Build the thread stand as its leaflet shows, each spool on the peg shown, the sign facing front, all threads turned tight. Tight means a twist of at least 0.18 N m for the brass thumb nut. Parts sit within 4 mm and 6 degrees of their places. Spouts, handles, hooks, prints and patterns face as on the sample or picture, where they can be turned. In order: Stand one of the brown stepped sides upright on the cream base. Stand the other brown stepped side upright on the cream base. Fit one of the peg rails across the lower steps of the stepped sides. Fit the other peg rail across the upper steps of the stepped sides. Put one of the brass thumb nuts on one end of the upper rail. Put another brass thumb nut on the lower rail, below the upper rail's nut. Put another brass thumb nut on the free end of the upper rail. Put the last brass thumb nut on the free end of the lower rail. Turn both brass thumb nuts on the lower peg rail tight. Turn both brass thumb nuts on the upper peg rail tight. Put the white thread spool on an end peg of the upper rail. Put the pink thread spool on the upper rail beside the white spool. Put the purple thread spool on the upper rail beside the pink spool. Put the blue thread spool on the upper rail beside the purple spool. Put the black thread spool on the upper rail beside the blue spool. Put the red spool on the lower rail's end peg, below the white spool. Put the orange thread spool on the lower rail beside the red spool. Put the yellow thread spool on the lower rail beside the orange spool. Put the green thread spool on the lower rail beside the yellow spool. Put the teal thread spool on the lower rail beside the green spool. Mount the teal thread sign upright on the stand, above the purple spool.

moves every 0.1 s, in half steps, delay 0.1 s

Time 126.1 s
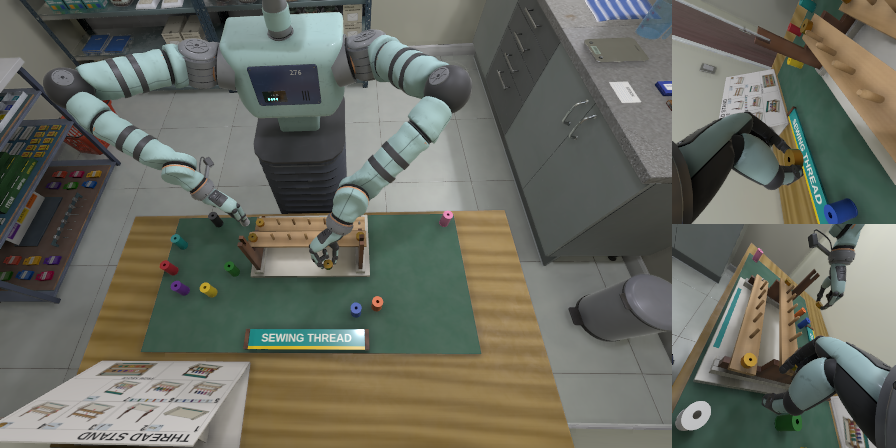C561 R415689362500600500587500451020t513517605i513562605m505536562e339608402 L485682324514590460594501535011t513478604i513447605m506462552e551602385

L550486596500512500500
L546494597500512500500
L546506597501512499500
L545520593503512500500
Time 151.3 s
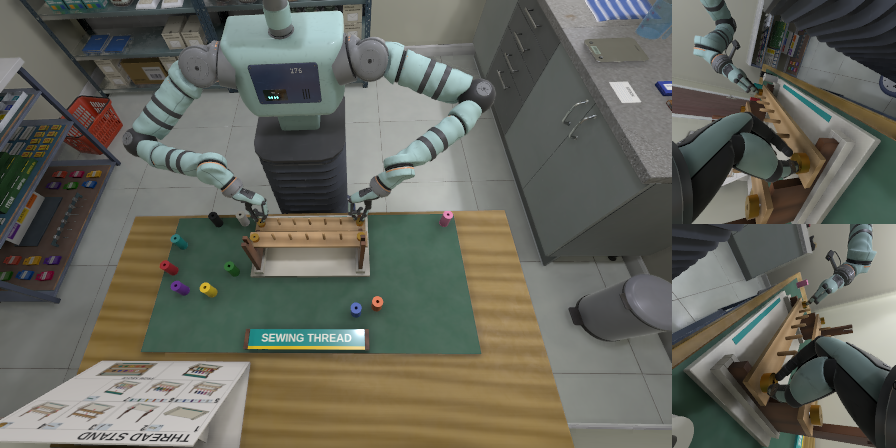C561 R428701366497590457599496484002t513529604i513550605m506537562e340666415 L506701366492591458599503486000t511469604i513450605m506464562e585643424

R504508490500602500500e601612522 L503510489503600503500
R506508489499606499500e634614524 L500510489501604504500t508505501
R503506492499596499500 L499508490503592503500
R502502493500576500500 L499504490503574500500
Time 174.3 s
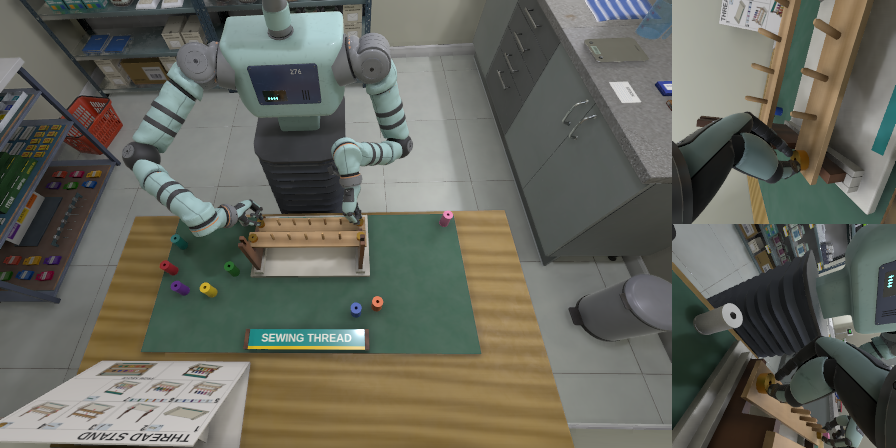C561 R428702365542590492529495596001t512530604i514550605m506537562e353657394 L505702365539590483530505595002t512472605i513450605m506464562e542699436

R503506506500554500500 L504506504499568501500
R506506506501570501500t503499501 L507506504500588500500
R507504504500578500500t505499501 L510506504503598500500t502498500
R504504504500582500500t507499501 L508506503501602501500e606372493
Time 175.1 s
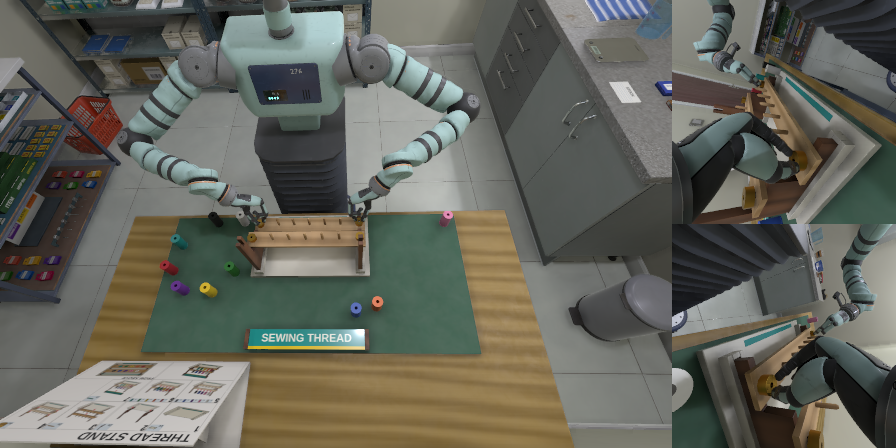C561 R429702366511591459598497520001t507530604i513550605m506537562e339662412 L506702366494591458600504494002t511471604i513449606m506464562e583659431

R507504502500582497500t513498501e535576533 L504504493501600501500t504499500
R506502500500578497500t514498501 L503504494500596503500
R503500500500566497500 L502500496501580501500i500502500
R501496501499548499500t514499500 L499496496500558500500
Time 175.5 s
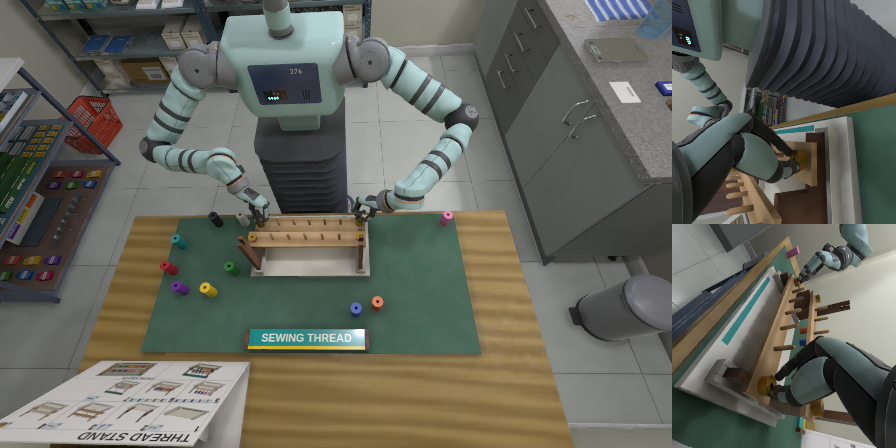C561 R429702365488590459593496462001t510529604i513550605m506537562e345676418 L507702365467590473570505429002t512471604i513449606m506464562e579657418

R500492503500510500500 L497492500500514500500
R498490504500474500500 L496488504501468499500
R496494507500448500500 L494490508501434499500i500502499
R494496508501430499500t503499500e447430487 L494494508500414500500t499500500i500500499
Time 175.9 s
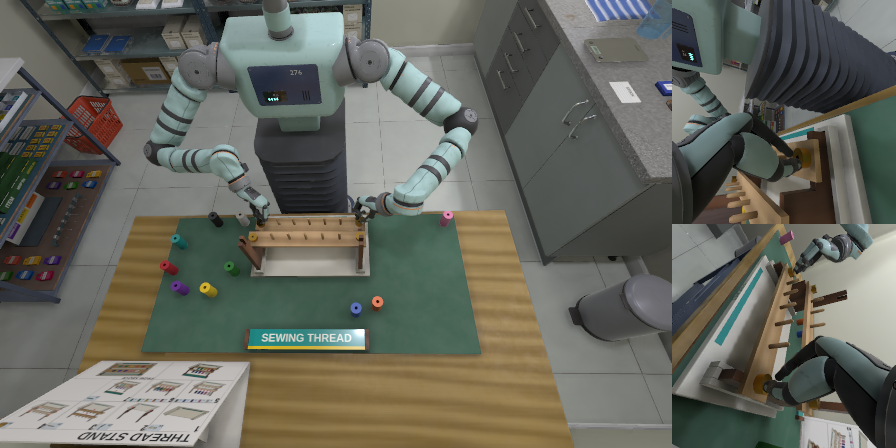C561 R429701365488590459593496464002t521529604i513550605m506537562e348678418 L506701365468591473572505431000t515470604i513451606m506464562e577656415

R493498504501420499500t498499501e457424478 L496496507499402499500t498501500i500499500
R493498498501418499500t492500501e472428468 L496498504499398499500e524486554
R492496494501418499500t491501500 L491498503499400501500
R493496496501418499500 L489498503499400501500t499500500e482564534
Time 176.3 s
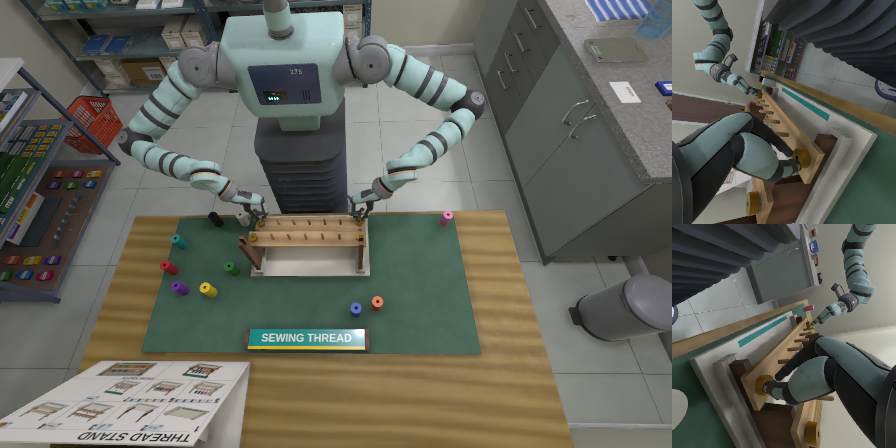C561 R429701366513591460597496523003t518528605i513550605m506537562e339663413 L506701365496591459600503498001t514471604i513451605m506464562e584654428

R494496497501416499500 L489496500499398501500e454608524
R496496498501416499500 L493494496497394500500e426626507
R497496497500418500500t499500500 L496494496497396500500e400626491
R497498497500424500500 L496496496497402500500
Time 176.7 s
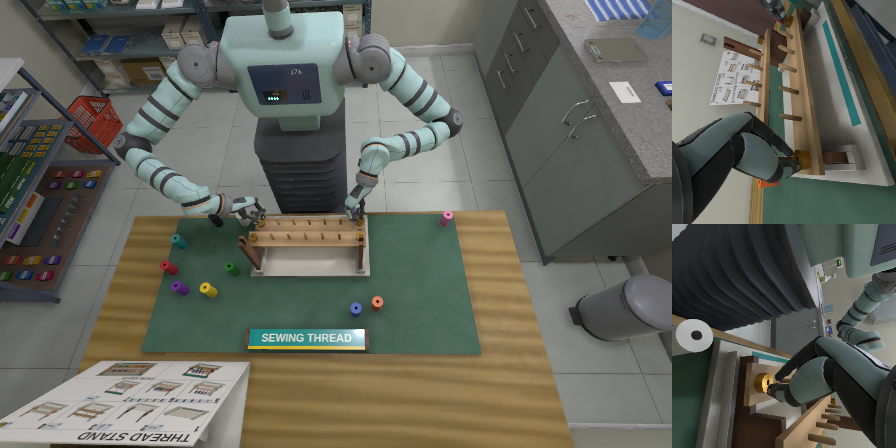C561 R428701365535591476565495576001t513529604i513550605m506537562e343658404 L505701365525591467573504568001t513471604i513450605m506464562e575673433

R499504499500438500500 L496502498499420499500
R499508499500456500500 L497508500500444497500
R501508501499492501500 L498508504500488497500
R503506506500526503500 L500506506499530499500
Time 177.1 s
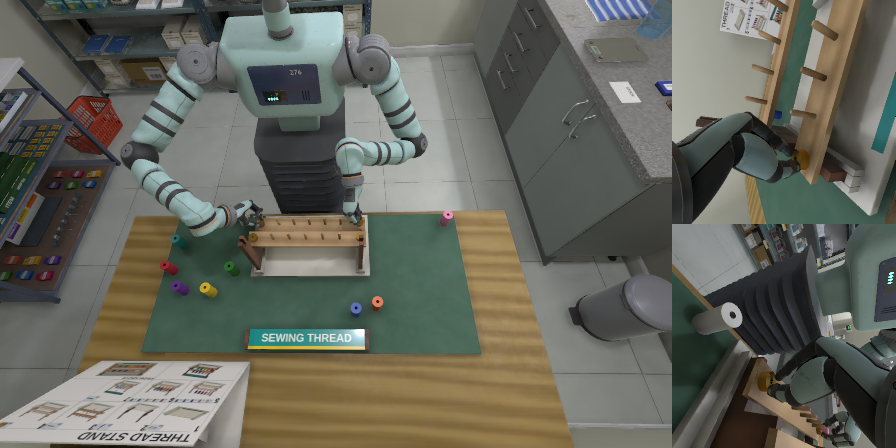C561 R428702365542590492530495595002t513529604i513550605m506537562e352657394 L505702365538591483531505595002t512471604i513450606m506464562e552693431

R503506506500554503500 L504506507499564499500
R503506506500572500500 L507506504501588499500
R503506506500580500500 L507506504501600499500t502501500i500502499
R503506503500584500500i500502501 L507506504503602500500
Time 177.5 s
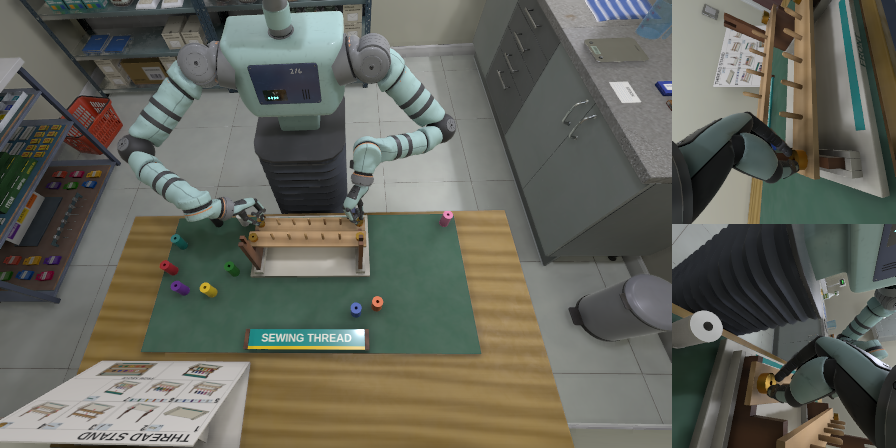C561 R428702366534591475567496574002t511528605i513549605m506537562e346659401 L505702365525590465575505566001t511470604i513449606m506464562e571678432

R503502503500578500500t502501500 L508506503503596500500
R503504503500570500500i500501500 L508506500501588501500t503500501i500502500
R506504503499568499500t503501500 L510504496501582501500t504500501
R506502503499570499500e503542533 L511504495501582501500t505499501
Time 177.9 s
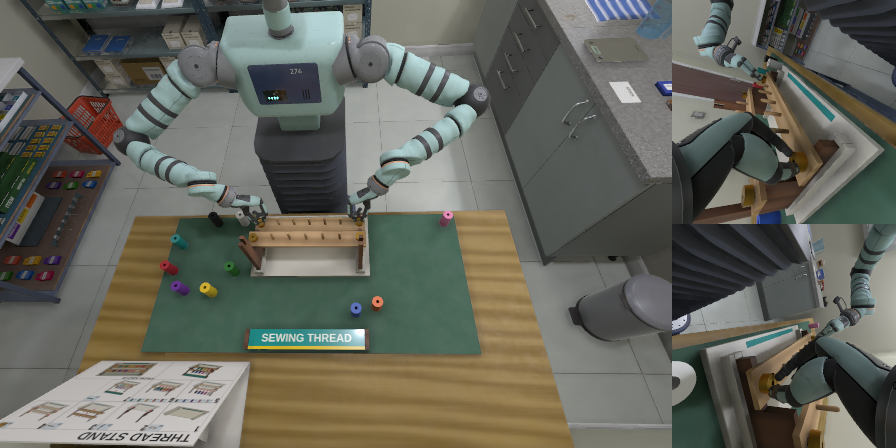C561 R428702366514591460596497527002t511529604i513549605m506537562e339659411 L505703366497591458600504501002t511472604i513451605m506464562e585649427

R506502503500572497500t504501500 L509504495501586501500i500501500
R507504502500576497500i500501501 L506504494501592501500
R507502499499574499500e550582524 L504504493501592501500
R504498499499564499500t505501500 L502500493501578501500
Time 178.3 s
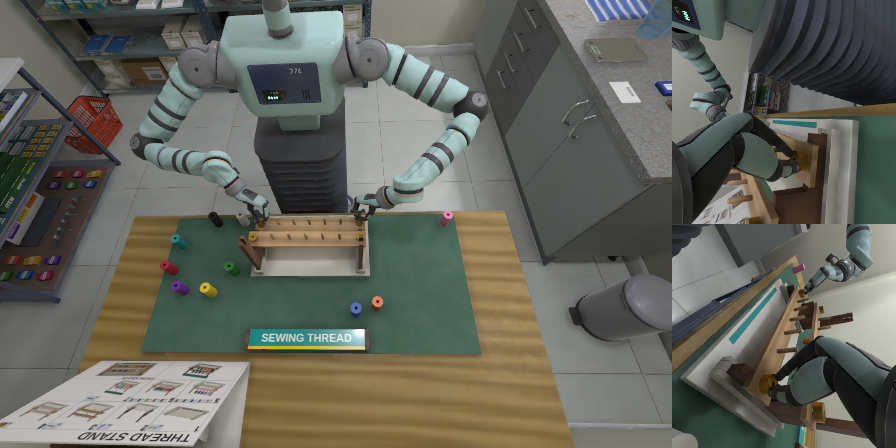C561 R429703366492590458596496473002t511529604i513549605m506537562e342671416 L506702366471591469580505440001t513471605i513450606m506464562e582647419

R503494500500544497500 L499496496500554500500t503501500
R501488501500508497500t505501500i500502500 L496492498500510500500
R498486504499472499500 L494488503500466500500
R497488506499444499500 L496490507500432500500
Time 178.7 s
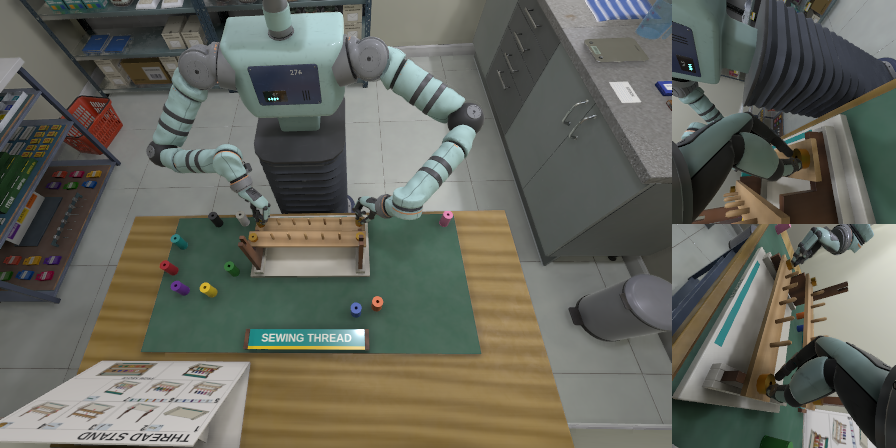C561 R429702365485591460590496456003t514527605i513550606m506537562e349680418 L506701364465591476564505423001t515471605i513451605m506464562e577649410

R496494507500430500500t501503499i500499500 L497496508500414500500t498500500i500499500e537472559
R494496503501428499500t498501500i500499500e461426479 L496498507499410499500e530464549
R493496498501430499500t497500500 L496498504499412499500t498500500e519470534
R493496498501434499500 L493498504500418500500e511498529
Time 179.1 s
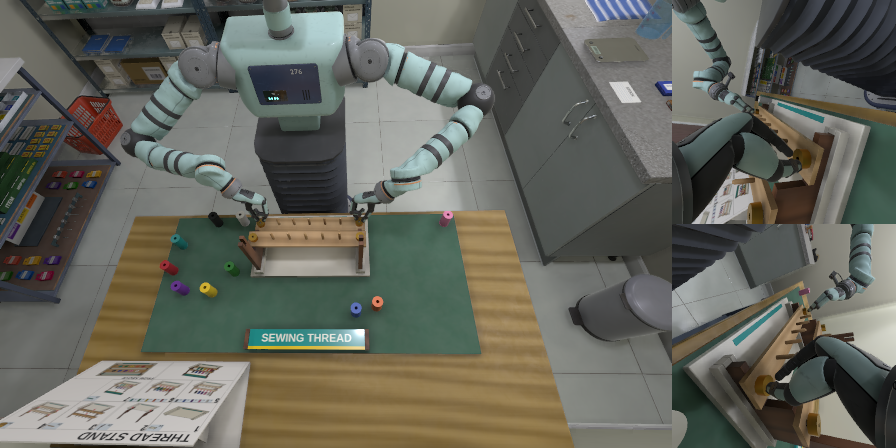C561 R429701366506591458600497506001t515530604i513550606m506537562e339665414 L506701365487591460597503477002t514471605i513451605m506464562e584644422

R494498497501436499500 L490498504500422503500t499500500e499554534
R494498497501434499500 L490498501499420501500e485596534
R497496500501428499500 L496498498499408499500e464618520
R497494500501420499500 L496496496499400499500
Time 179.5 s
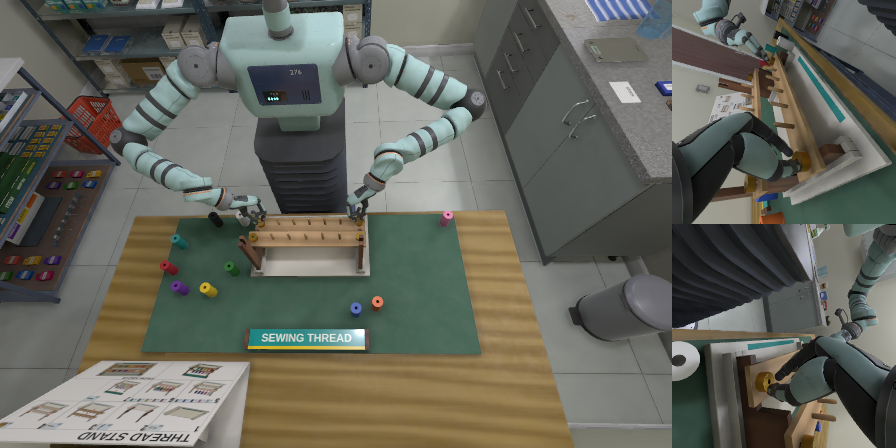C561 R428701365525591467584496554001t513529605i513550606m506537562e339657408 L505701366512591461593504537002t513471605i513450605m506464562e584653428

R497496497500420500500 L497494494497398500500e411634485
R497498497500424500500 L497496494497404497500
R499504499500438500500 L497504497499422496500
R500508500500460500500 L497508500499448496500
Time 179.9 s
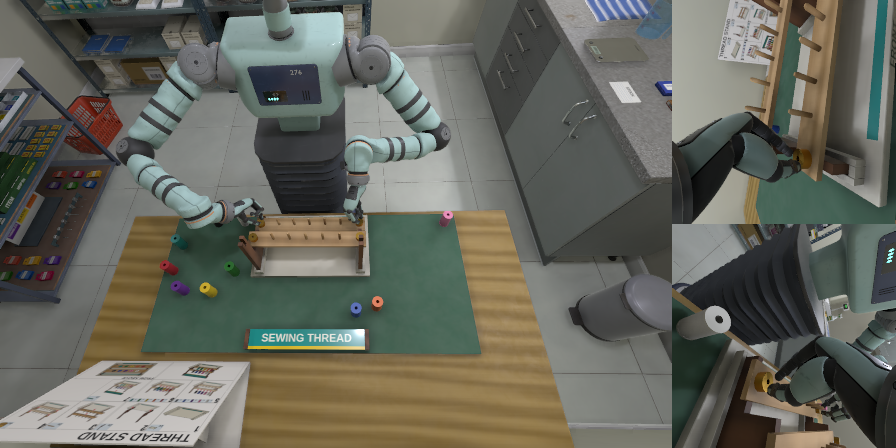C561 R428701365541590487540495591001t513529605i513550606m506537562e348656397 L505701365535591478544505590002t513471605i513450605m506464562e567680427

R501508504501496501500 L498506504500492497500
R501504507500530503500 L500506506500536497500
R501504507499556501500 L506506506499570499500
R503506506500572500500 L506504506501590499500t502500500
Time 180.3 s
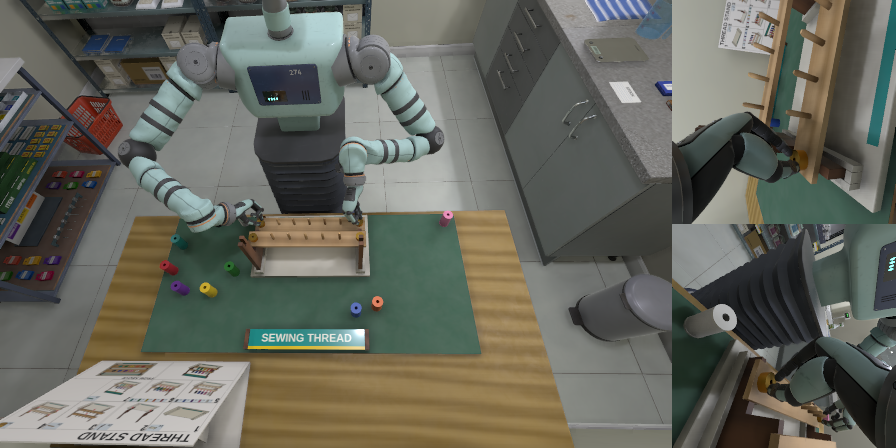C561 R428702365540591485544495589001t513529605i513548605m506537562e350656396 L505702365534591475549506587002t511471605i513449606m506464562e563684427

R504506504500580500500i500502501 L507506504501600499500i500501500
R504506502499582501500i499503501 L508506503503602500500i500501500
R504506502500574500500 L510504499501592501500t502500500i500501500
R504506502501566499500i499504501 L511504495501580501500
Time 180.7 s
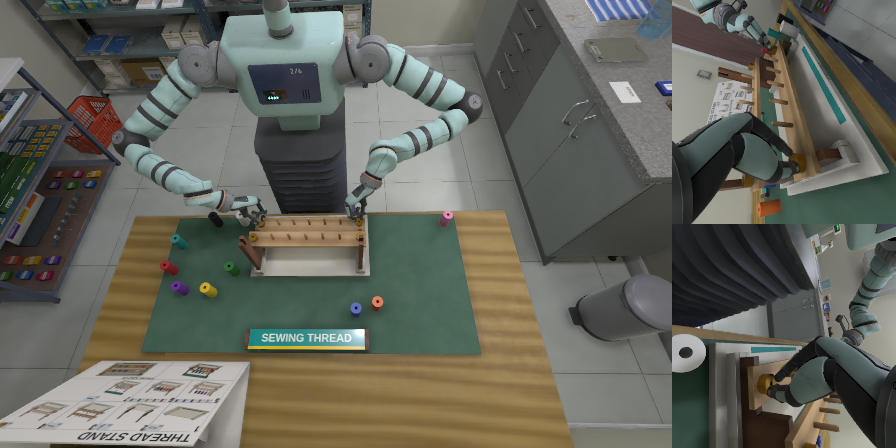C561 R428702366524591465587497550002t512528605i513547605m506537562e341658407 L505702367510591459595504532002t511471604i513450606m506464562e583655428

R504506499501562499500 L512506489501574501500i500502499
R504506499499560499500t501502499i499505501 L510506485500570500500t502499500e494478473
R506506497499560499500t501502499 L507506485500572500500e488524479
R507506496500564500500i499506501 L505506487503582503500e480540467
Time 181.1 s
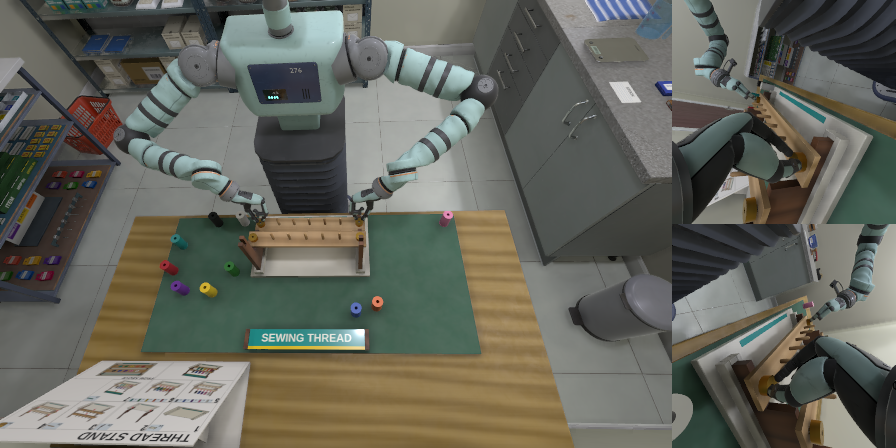C561 R429702367506590458600496506001t513529604i513548605m506537562e338660412 L506702367488591459597503478001t515470604i513450605m506464562e585639422

R507506493501572499500e542582524 L502506487501590504500t498500500
R504500490500570497500i499507502 L497502486500586503500t497501500
R500492492499558499500t501503500i499508503 L496492487501572501500t496500500i500499500
R500490494499540499500i499506502 L493490490501548501500t493501500
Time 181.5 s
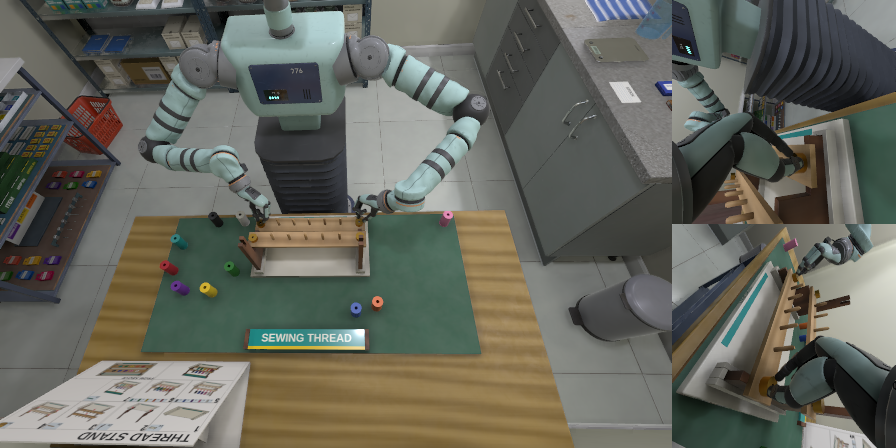C561 R429702366485590460591497458004t513528604i513551606m506537562e345675417 L507702366466591475566505425001t518471604i513451605m506464562e580646413

R500490500497518497500t500503500i500498500 L494492497500522500500t494500500
Lt499500500
Rt499500500i501496499
R500496506
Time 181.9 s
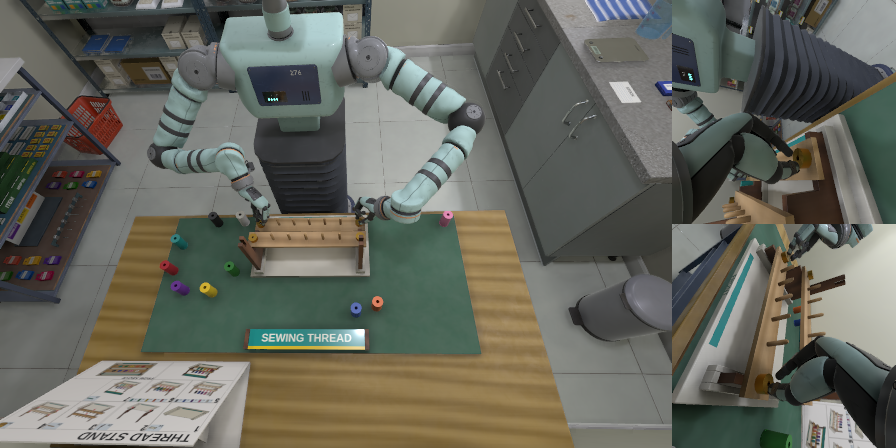C561 R429701365481590461585495447001t513530604i513551606m506537562e350680417 L506701365462591481554505416002t511471604i513450605m506464562e576646408

Rt500499500i500499499
Rt500499500 L499498499
R499500499
hold
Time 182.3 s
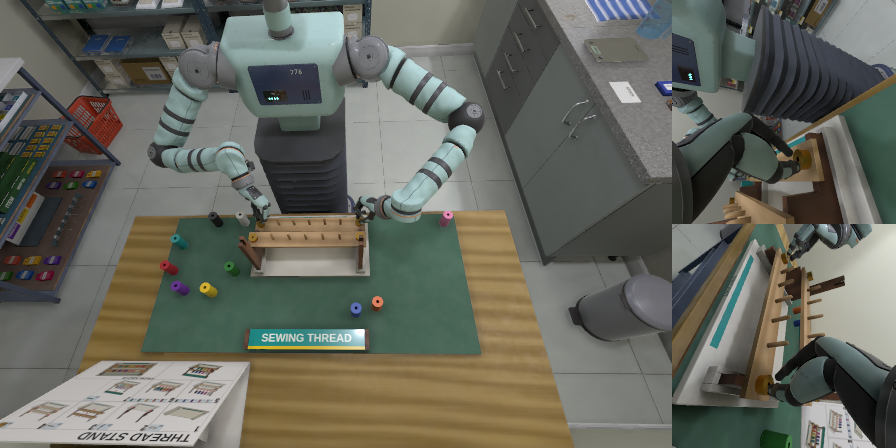C561 R429701365481590461585495447001t513530604i513550605m506537562e350680417 L506701365462591481554505416002t512471604i513450605m506464562e576646407

L500498503
hold
hold
R497498500500484500500t500497500i500503500 L497496503500478500500t500504500i499496500
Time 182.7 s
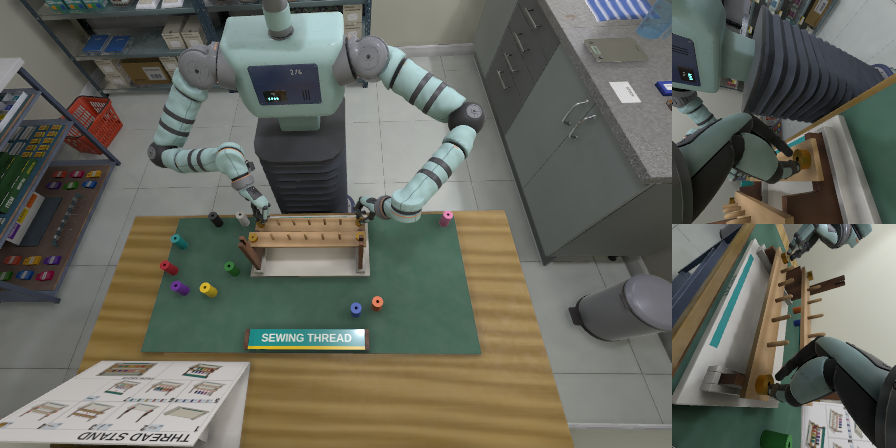C561 R429701365481590461585495447001t513529604i513550605m506537562e350680417 L506701365462591481554505416002t512471604i513450605m506464562e576646408

R494496500500466500500t500491500i499509500 L493496501500452500500t500509500i499490500
R494496503501448501500t500489500i499511500 L493496504500426500500t501510500i500489500
R494498506503434500500i500508500 L494498506499408499500
R494498503501436499500i500504500 L496498507499410499500
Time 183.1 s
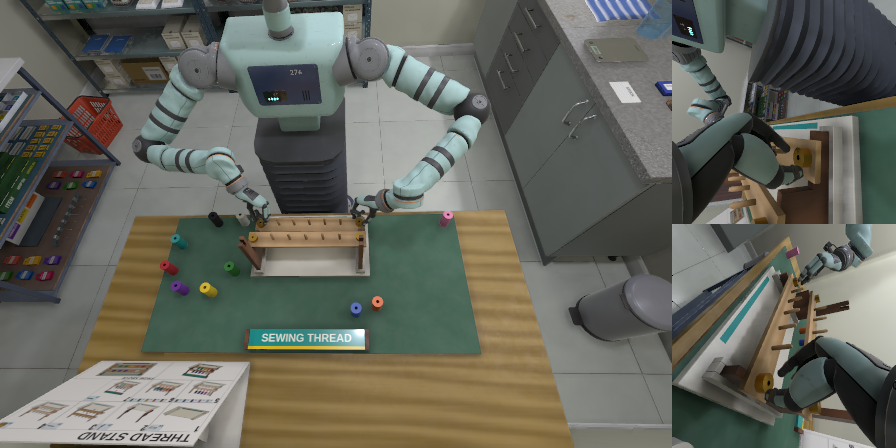C561 R429701365492590458597497475014t513521605i512558605m506537562e343672416 L506701364475591467585504447014t513479604i513441605m506464562e581645415

R494496500500446497500e478448485 L496496504499420501500t500502500
R496496498501448499500 L494496503499426501500
R496498498500448500500 L490498504499430501500e502538526
R496498498500446500500 L491498503499426501500e491594537
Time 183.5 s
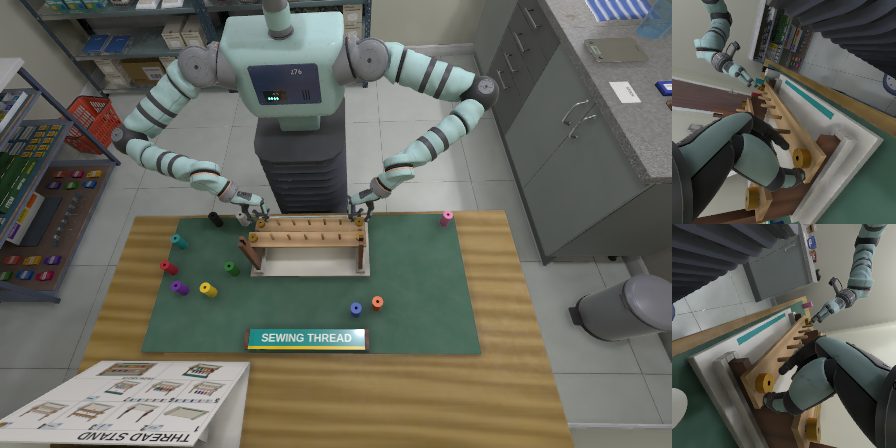C561 R428701365511591459598496517018t513518604i513560605m506537562e337659412 L505701365498591458600504504018t513482604i513439605m506464562e586639422

R496498501500448500500 L496496498499422501500e478612532
R499498501500452500500 L500498497497428500500
R500504503500462500500 L499502499499444499500
R500510503497480506500 L499510499502470493500
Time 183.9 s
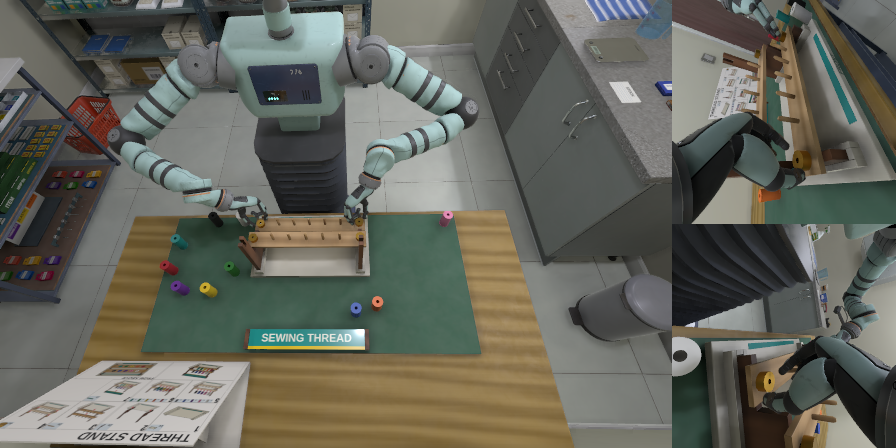C561 R428701365525590466585496552018t513518604i513560605m506537562e339655407 L505702365519591463584505554018t513482604i513439605m506464562e582660428

R500514503494494508500 L497514500504490490500
R503512503 L499512501504498493500
R501506504 L500508503
hold
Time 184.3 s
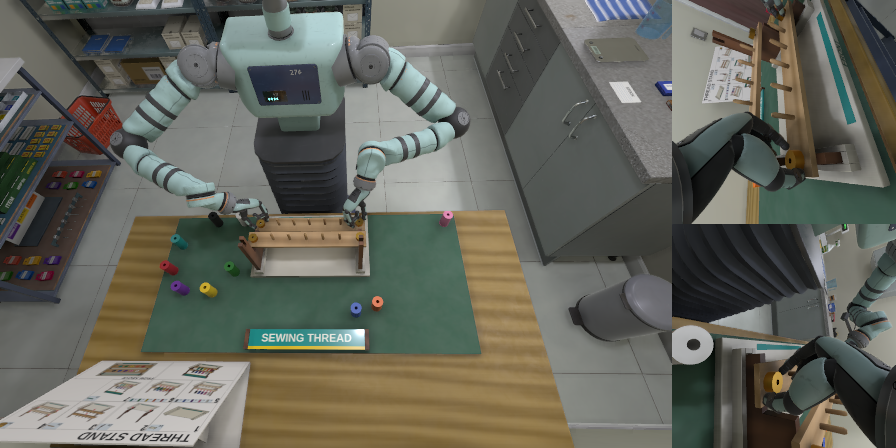C561 R428705365524591465582500557018t513518604i513560605m506537562e341656406 L505705364526591467579500562018t513482604i513439605m506464562e577666426

R499498501
Lt500498500
Lt500493499i500505499m500500499
Rt500504500i500497500 Lt501490498i501508499m500500497
R503496503t500506500i500496500 L501498501t501486497i501513498
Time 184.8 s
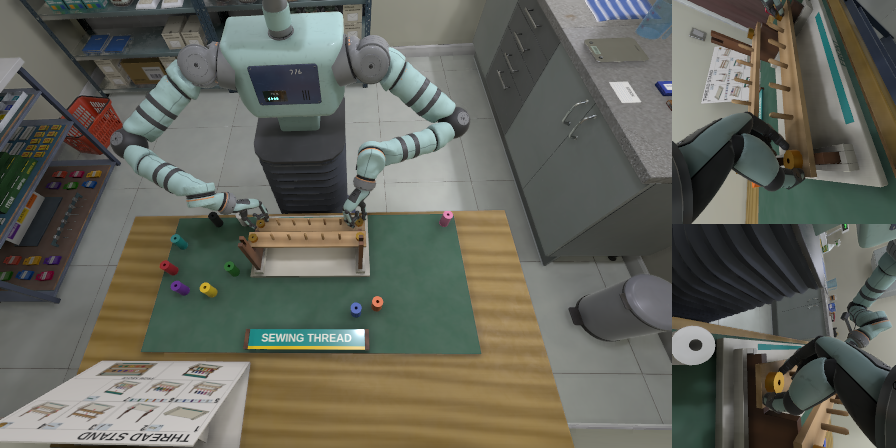C561 R428705365524591465582500557018t513518604i513560605m506537562e341656406 L505705365526591467579500562017t512481604i513439605m506464562e577667426

Ri500496500 L503496503t502483496i502513497m500500497
Rt500502500i500495500 L501496501t502481494i502514495m500500497
Rt500499500i500495500 Lt501486496i501511497
Rt500499500i500495500 Lt501488496i500509497m500500497
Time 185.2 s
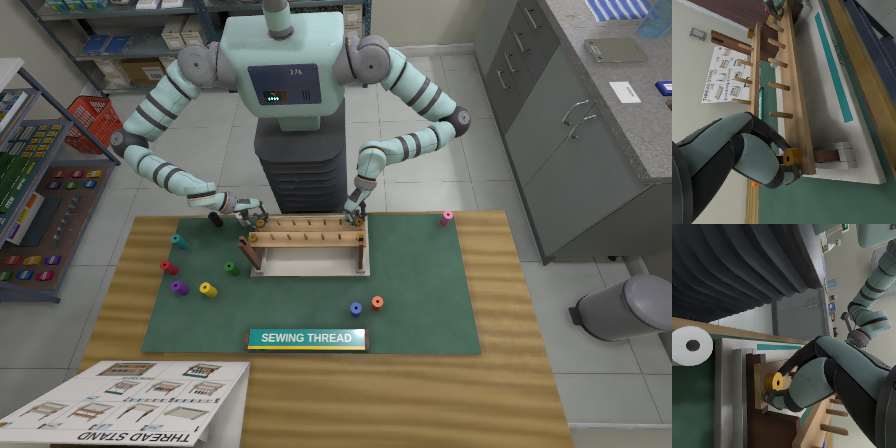C561 R429705365524591465582500557013t513521605i513556605m506537562e341656406 L505705365526591467579500562010t513477604i514445604m506463558e578666427

Rt500504499i500498499 Lt502484495i501512496
Rt502519495i503486495m500500499 Lt502483494i502515495m500500497
Rt503530488i505475488m500500497 Lt501488496i501510497
Rt504535484i506470484 Li501509497
Rm500500497 Lt502485495i502513496m500499499
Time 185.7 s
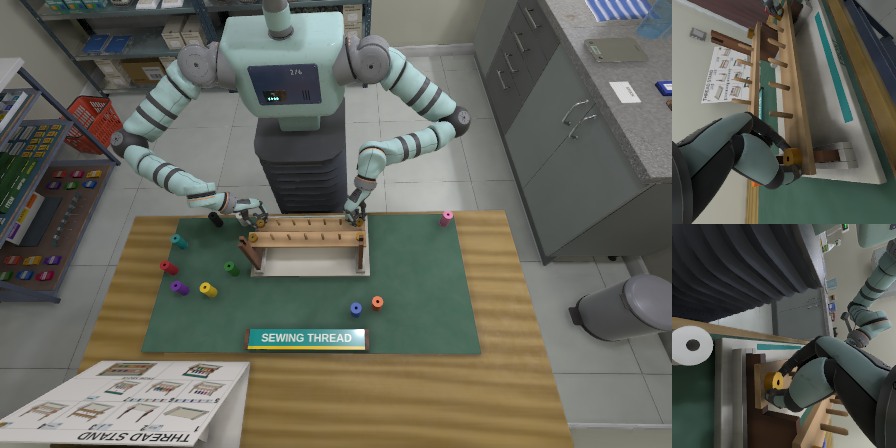C561 R429705365524591465582500557009t513523604i513553605m506537560e341657406 L505705365526591467579500561010t513477604i514445604m506463554e578666427

Ri506470484m500500497 Lt502481493i502516494m500499499
Lt503477492i503519493
Rm500500497 Lt502480493i502516494m500499499
Lt502479493i501517494
R501498501500508500500 L500498503500506500500i500517493
R503498503500530500500m500500498 L500498503500530500500t502483494i501513495
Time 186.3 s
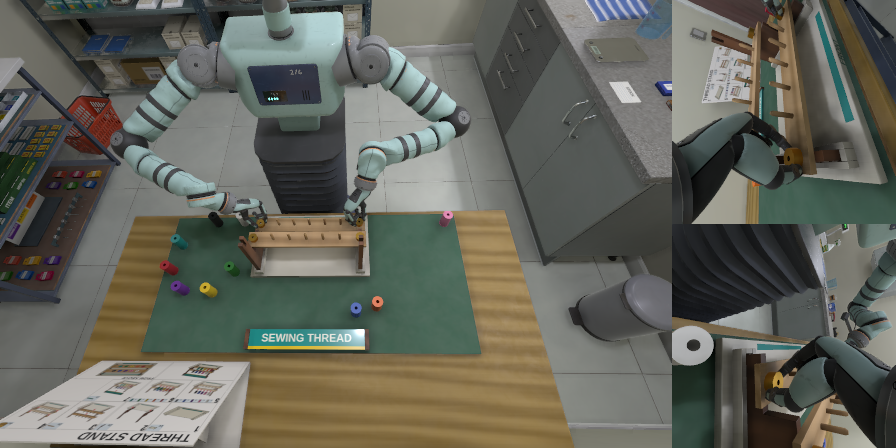C561 R429705365524591465582500557009t513524604i513553605m506537556e341656406 L505705365526591467579500562010t513477604i515446604m506462553e578666427

R504498504500548500500 L503498503500548500500t502486496i502510497
R506498503500550500500 L503498503500552500500t502482494i503513495
R504496502500542500500t508533485i505471485m500501498 L503498503500542500500t501480493i503517494
R503496500499524499500 L503498500501522501500t500477491i503521491
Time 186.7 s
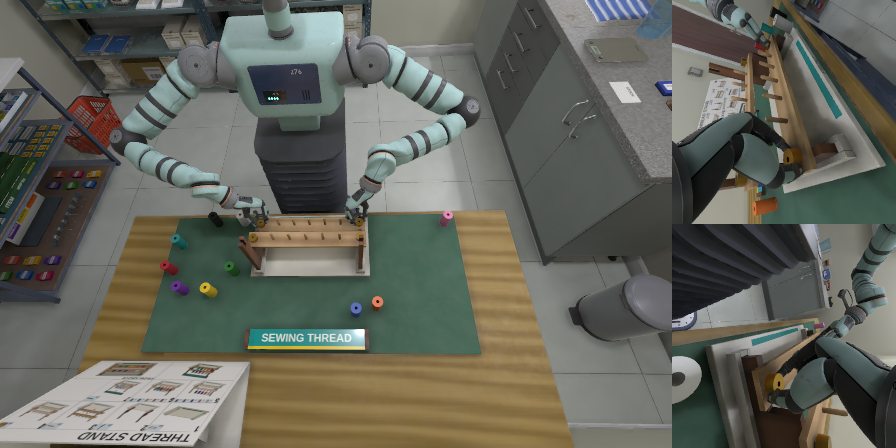C561 R429705365513591460595500530009t508523604i514552604m506537554e339657408 L505705365515591460594499535010t515476604i514446604m506462552e583656426

R500496500t511534484 L500498500t499475489i503524489
Lt499473488i504527487
L499498501499500501500
Lt498474488
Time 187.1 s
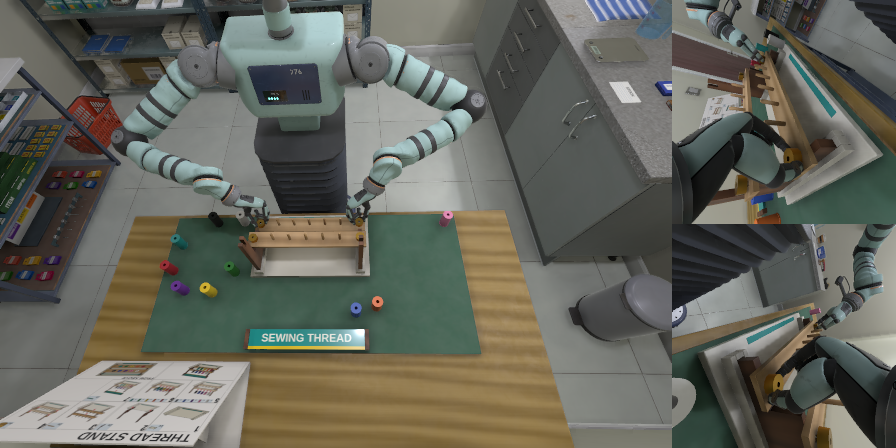C561 R429705365509591459598499520010t508522604i514551604m506538552e339658410 L506705365511591460597500526009t516475603i513445604m506462552e584652426

hold
R500496500500508503500t512535483i504473486 L500498500500504500500
R501498501500530503500 L500498500500514500500
R501498501499544501500 L500498500500520500500
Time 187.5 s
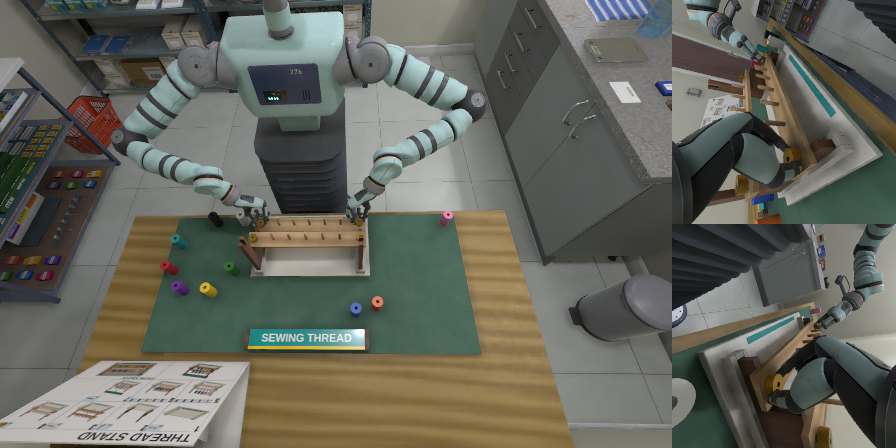C561 R429705365508591459598500518010t509522604i514551604m506538552e339658410 L506705365511591459597500525008t516474603i513445604m506462552e584652426

R501496501500530500500 L499498501500514500500t497475489
hold
Rt513535483
hold
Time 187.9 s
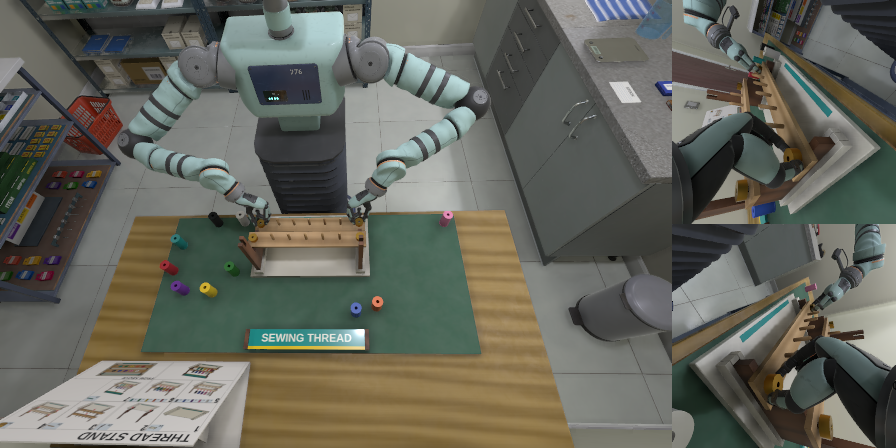C561 R429705365499591458600500498010t508522604i515551604m506538552e340662411 L506705365507591459599500516008t517474603i513445604m506462552e584649425

R499496501499508501500 Lt495475489i505528486
R501498501499526501500t514536483i504474487
R501498501499536501500
R500496500500524500500 L499498501
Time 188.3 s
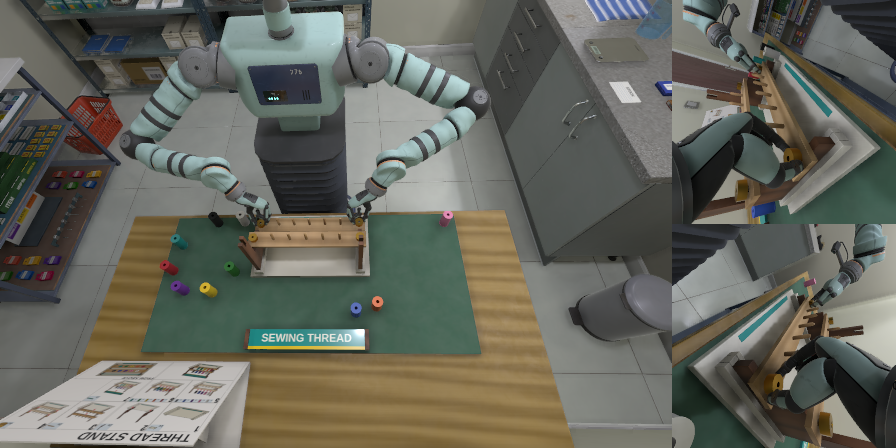C561 R429705365495591458600501490010t509522604i515551604m506538552e341664412 L506705365507591459599500516008t517474603i513445604m506462552e584649425

Lt494475489
R501498507500502500500
hold
R503498509
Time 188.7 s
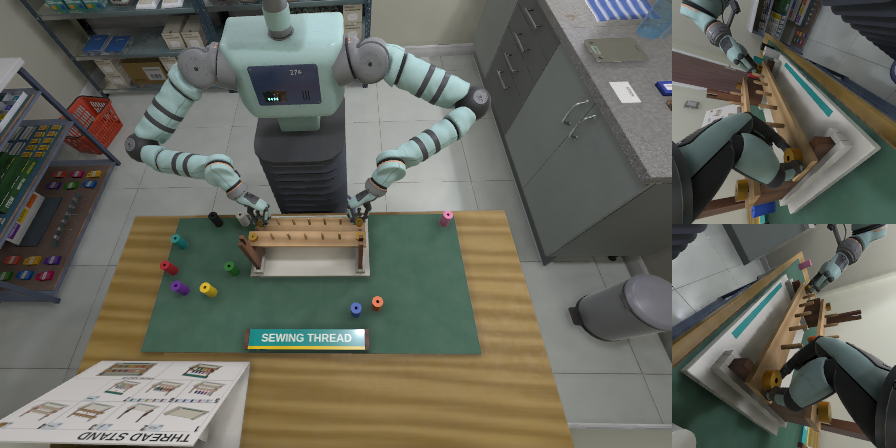C561 R429705364491590458598501480008t513524604i513550604m506538552e342667412 L506705365507591459599500516008t517474603i514445604m506462552e585648425

Rt507524491i503483493 Lt497483494i503519492
Rt502506499i501496499 Lt499496499i501505499
Rt500499500i500501500 Lt500501500i500499500
Rt500499500i500501500 Lt500501500i500499500
Rt501499500i500501500 Lt500501500i500498500
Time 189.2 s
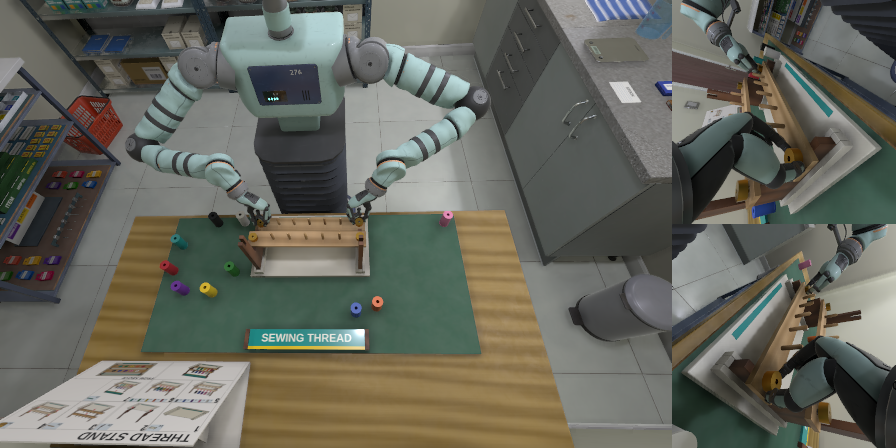C561 R429705365491590458598501480011t511521605i513552605m506538552e342667412 L505705365507591459599500516011t517476603i514444605m506462552e585648425

Rt502499500i500502500 Lt500502500i500498500
Rt502494499i500507500m500499502 Lt500503500i500498500
Ri500509500m500499506
Ri500507500m499499507 Lt499502500i500501500
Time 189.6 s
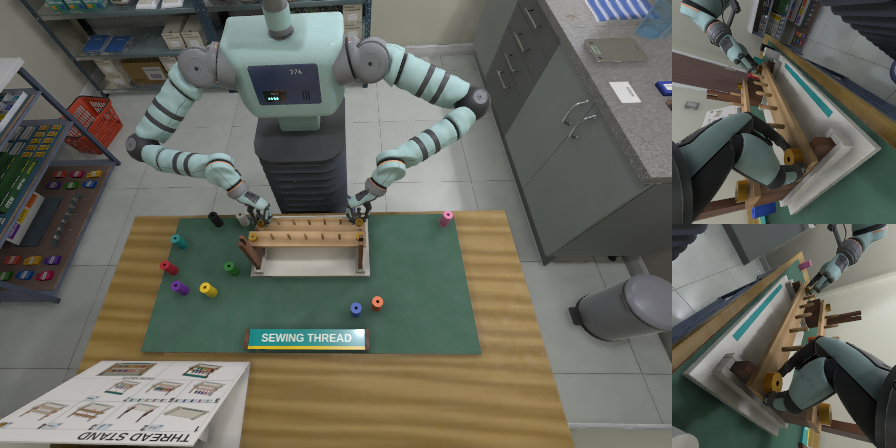C561 R429705365491591459598500480017t513517605i513557605m506538553e342667412 L505705365507591459599500516014t517478603i514441605m506462552e584649425

Rt501500500i500502501m499499506 Lt499503500i499500500m500501503
Rt500502501m500500505 Lt498502500m500501504
Rm500500503
Lt498502501i500499500m500501504
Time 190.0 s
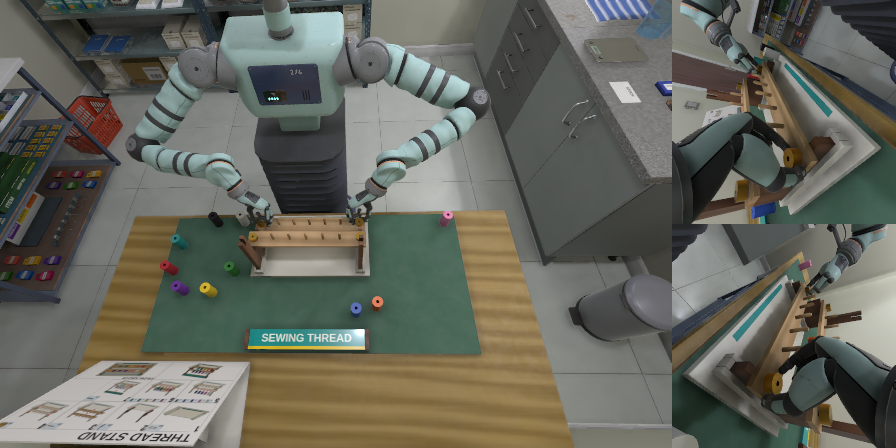C561 R429705365491591459598500480020t513516605i513561606m505536561e342667412 L506705365507591459599500516016t516481603i513441605m506463555e584649425

Rm500500501 Lt498502501i500498500m500500505
hold
Lm500500504
Lt499500500
